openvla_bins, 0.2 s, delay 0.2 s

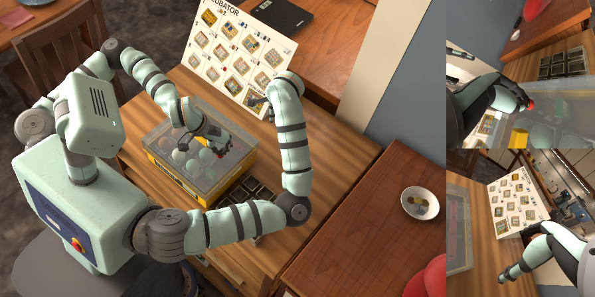R 139 -123 1153, 0 55 84, 6 -83 55, 81, tips 13 -10 103, 17 89 104, 4 89 105. L -9 10 1189, 1 55 84, -100 3 -1, 0, tips 13 -33 104, 18 -45 104, 3 -45 104. Base. Camera 1999, 0 -55 -84

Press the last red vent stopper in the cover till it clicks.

129 128 128 128 128 128 255 128 128 128 128 128 128 128 128 128 129 126 125 128 128 128 0 128 128 128 128 128 128 128 128 128 128 128 128
